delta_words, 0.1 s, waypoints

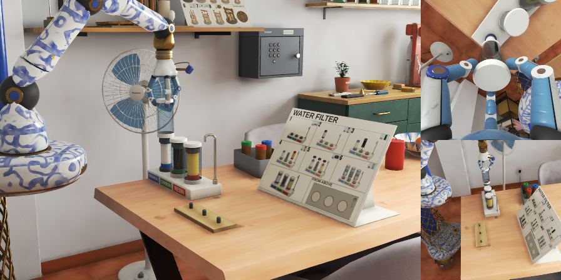R -158 239 1808, 0 100 -1, -70 -1 -72, 51, tips 0 -32 145, 30 18 146, -30 17 146. Base. Camera 519, 0 20 98, 100 0 0

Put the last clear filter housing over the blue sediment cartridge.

R right 1 down 13 away 1 tipleft 1 close 14t500528487i463479478m536478478 B500500500
